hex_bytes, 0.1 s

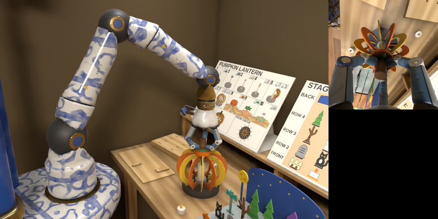R 140 456 909, 0 100 0, 95 0 31, 19, tips 0 -22 132, 11 7 131, -15 9 131. Base. Camera 616, 0 33 95, 100 -1 0

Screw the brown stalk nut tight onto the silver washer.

80B801810800800800FB580081C7E47DA7DF7D88237ED7DA800800800
